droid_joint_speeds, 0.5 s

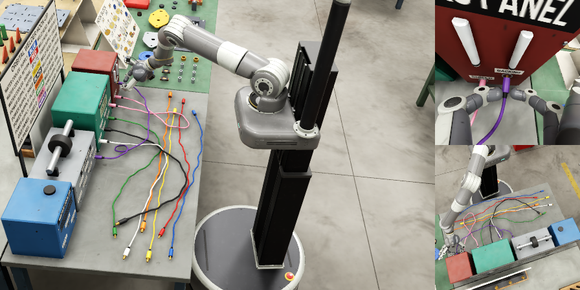R joints 31 77 -33 78 -45 -52 152, 622 -542 82, 67 -20 -71, -15 -98 14, 13, tips 0 -21 157, 30 126 156, 0 15 161, -30 126 155. Torso joints 921. Base. Camera 466 1417 1490, -13 -73 -67, -99 9 9

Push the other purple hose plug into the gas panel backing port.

[-0.05, 0.00, -0.07, 0.04, -0.06, 0.02, 0.08, 0.91, 0.000, 0.003, 0.001, 0.000, -0.002, 0.002, 0.000, 0.003, 0.000, 0.000, -0.002, 0.002, 0.001, 0.000, 0.000, -0.002]
